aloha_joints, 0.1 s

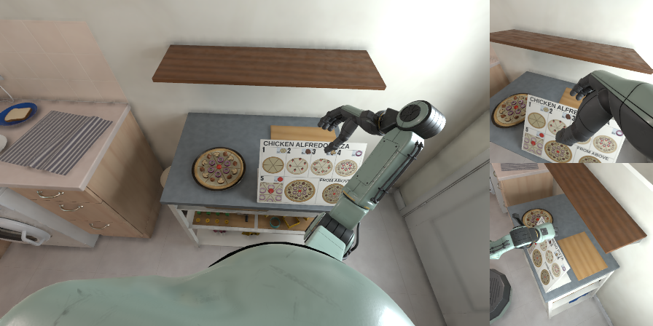R joints 17 37 100 48 -111 -1, 658 8 381, -18 46 -87, 93 38 1, 90, tips 19 2 148, 27 111 150, 5 111 150, -17 111 146. Torso joints 791. Base. Head 26 54. Camera 96 32 902, 53 26 -81, 44 -90 0
[0.302, 0.653, 1.742, 0.833, -1.939, -0.016, 0.78, 0.019, 0.002, 0.148, 0.027, 0.111, 0.150, 0.005, 0.111, 0.150, -0.017, 0.111, 0.146, 0.791, 0.000, 0.000, 0.000, 0.455, 0.937]

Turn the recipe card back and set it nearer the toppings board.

[0.337, 0.620, 1.813, 0.869, -1.990, 0.002, 0.78, 0.019, 0.002, 0.148, 0.027, 0.111, 0.150, 0.005, 0.111, 0.150, -0.017, 0.111, 0.146, 0.791, 0.000, 0.000, 0.000, 0.454, 0.937]
